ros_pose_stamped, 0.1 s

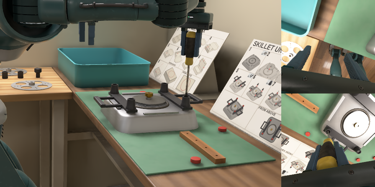R 541 -179 1041, 0 0 -100, -60 80 0, 29. L 401 296 1011, 1 -1 -100, 0 -100 1, 80. Base. Camera -233 -1226 1241, 49 84 -25, 87 -49 6
right_pose: {position: {x: 0.5405, y: -0.1790, z: 1.0406}, orientation: {x: 0.316, y: -0.949, z: 0.000, w: 0.000}}
right_gripper: {position: 0.0288}
left_pose: {position: {x: 0.4008, y: 0.2957, z: 1.0106}, orientation: {x: 1.000, y: -0.002, z: 0.006, w: 0.004}}
left_gripper: {position: 0.0803}
base: {forward: 0.0000, left: 0.0000, turn_left: 0.000}

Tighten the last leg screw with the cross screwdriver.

right_pose: {position: {x: 0.5416, y: -0.1787, z: 1.0410}, orientation: {x: 0.550, y: -0.835, z: 0.000, w: 0.000}}
right_gripper: {position: 0.0001}
left_pose: {position: {x: 0.4007, y: 0.2958, z: 1.0106}, orientation: {x: 1.000, y: -0.002, z: 0.006, w: 0.004}}
base: {forward: 0.0000, left: 0.0000, turn_left: -0.001}
